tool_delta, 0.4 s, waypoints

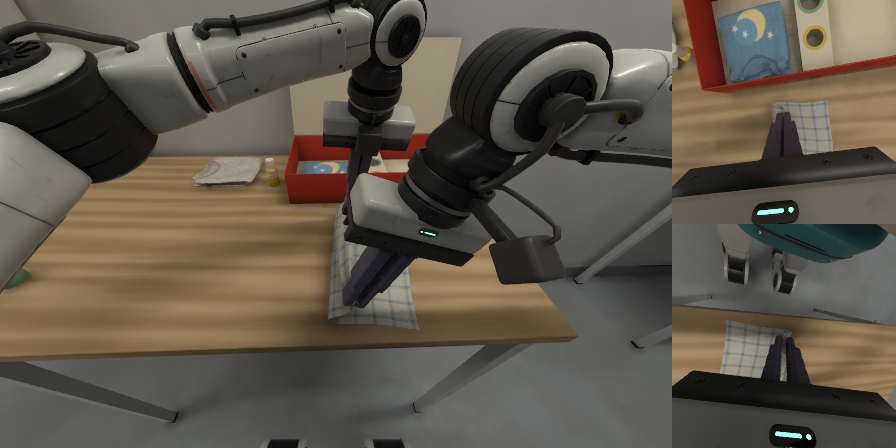R 28 279 158, -33 94 -1, -94 -34 -3, 9. L 34 259 376, -8 97 23, 100 7 3, 2. Base. Head 0 43. Camera 1169, 0 68 73, 100 0 0

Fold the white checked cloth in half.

R502470506491500500496 L494536518501505500499 B500500500
